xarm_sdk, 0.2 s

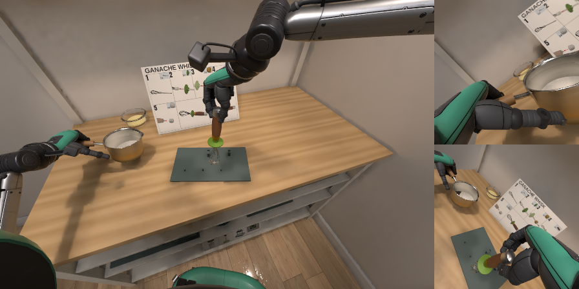R 457 68 277, -4 1 -100, 74 67 -2, 17, tips 14 29 124, 23 61 125, 6 62 125, -10 43 56, -22 42 51. L 429 528 105, 37 7 -93, -86 -34 -37, 22, tips 92 5 97, 19 -32 83, 6 -33 70, -9 -33 62, -18 -29 66. Base. Head 9 41. Camera 119 13 522, 69 11 -72, 15 -99 -1
right.set_servo_cartesian([457.3, 67.6, 277.5, -178.8, -2.1, 131.8])
right.set_gripper_position(151)
right.move_thumb(14.4, 29.4, 124.1)
right.move_index(23.2, 61.1, 124.8)
right.move_middle(5.7, 61.9, 124.7)
right.move_ring(-10.0, 42.8, 55.6)
right.move_little(-22.0, 42.1, 50.5)
left.set_servo_cartesian([429.3, 528.3, 105.4, -158.2, -3.7, -70.0])
left.set_gripper_position(193)
left.move_thumb(91.8, 4.5, 96.8)
left.move_index(18.9, -31.6, 82.7)
left.move_middle(5.6, -33.0, 69.6)
left.move_ring(-8.6, -33.5, 62.3)
left.move_little(-17.5, -28.6, 65.8)
base.move(0.0, 0.0, 0.0)
head.move(8.6, 41.3)

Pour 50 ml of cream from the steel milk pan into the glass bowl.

right.set_servo_cartesian([456.6, 67.4, 278.6, -178.8, -2.1, 131.8])
right.set_gripper_position(21)
right.move_thumb(17.7, 49.9, 117.7)
right.move_index(21.3, 49.0, 120.8)
right.move_middle(5.5, 52.3, 120.1)
right.move_ring(-10.2, 43.0, 55.4)
right.move_little(-21.5, 41.7, 50.8)
left.set_servo_cartesian([428.5, 528.2, 108.1, -158.1, -4.2, -70.0])
left.set_gripper_position(189)
left.move_thumb(92.4, 4.7, 97.3)
left.move_index(18.7, -30.6, 81.4)
left.move_middle(5.6, -33.6, 68.9)
left.move_ring(-9.4, -34.6, 61.6)
left.move_little(-15.5, -28.9, 65.6)
